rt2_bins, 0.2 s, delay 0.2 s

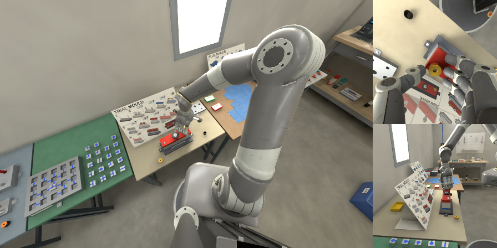R 417 244 140, 0 0 -100, -95 32 0, 37, tips 0 -31 176, 30 29 178, 0 29 178, -30 29 178. Base. Camera 7 168 859, 51 9 -85, 17 -99 0

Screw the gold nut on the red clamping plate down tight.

0 127 128 127 128 128 214 236 128 130 128 128 125 128 128 125 128 128 125 128 128 128 128
